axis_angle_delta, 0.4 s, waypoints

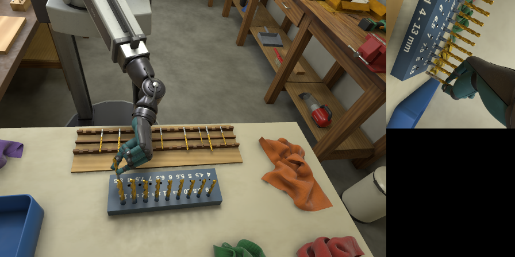R 664 91 928, 50 -81 -29, 84 54 -6, 0, tips 21 37 123, 21 56 121, 6 29 74, -9 26 81, -17 28 71. Base. Camera 988 141 1468, -61 24 -75, 19 97 15

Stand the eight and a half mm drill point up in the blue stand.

position: 0.1 -0.4 -2.6; rotation: -0.96 -0.26 0.02 0.9; thumb: 0.1 0.9 -0.3; index: 0.0 -0.7 -0.2; middle: 0.0 0.0 0.0; ring: 0.0 0.0 0.0; little: 0.0 0.0 0.0
base: 0.0 0.0 0.0
